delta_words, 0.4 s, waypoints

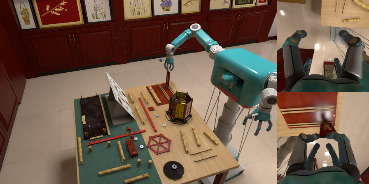R 279 965 1673, 1 100 0, 52 -1 86, 30, tips 0 -21 123, 22 0 123, 0 22 123, -22 0 123. L 651 835 790, 0 100 1, -91 0 41, 106, tips 0 60 123, 59 0 123, 0 -60 124, -60 0 123. Base. Camera 1178, -1 59 80, 100 2 0

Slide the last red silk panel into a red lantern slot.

R down 16 away 20 ccw 3 close 1t500500500i500500500m500500500r500500500 L right 0 open 1t500500500i500500500r500500500 B500500500
